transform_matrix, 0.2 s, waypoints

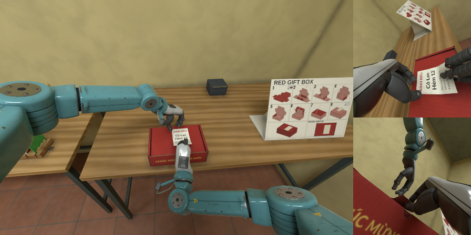R 526 29 99, 89 3 -45, 45 -4 89, 0, tips 16 39 124, 17 50 125, 6 44 64. L 598 71 119, -1 1 -100, -73 69 1, 27, tips 15 -26 124, 21 -68 125, 4 -68 125. Base. Head 7 43. Camera 150 9 590, 73 9 -68, 12 -99 0
right matrix: -0.005 0.448 0.894 0.526 0.999 -0.039 0.026 0.029 0.047 0.893 -0.447 0.099; gripper: 0.000; thumb: 0.016 0.039 0.124; index: 0.017 0.050 0.125; middle: 0.006 0.044 0.064
left matrix: -0.685 -0.728 -0.006 0.598 -0.728 0.685 0.005 0.071 0.000 0.008 -1.000 0.119; gripper: 0.027; thumb: 0.015 -0.026 0.124; index: 0.021 -0.068 0.125; middle: 0.004 -0.068 0.125
base: 0.000 0.000 0.000
head: 0.118 0.745

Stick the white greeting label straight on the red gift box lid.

right matrix: -0.005 0.448 0.894 0.526 0.999 -0.039 0.026 0.029 0.046 0.893 -0.447 0.099; thumb: 0.018 0.048 0.122; index: 0.017 0.046 0.124
left matrix: -0.684 -0.729 -0.001 0.601 -0.729 0.684 0.003 0.048 -0.002 0.003 -1.000 0.097; thumb: 0.016 -0.025 0.125; index: 0.021 -0.068 0.126; middle: 0.004 -0.068 0.126
head: 0.116 0.743
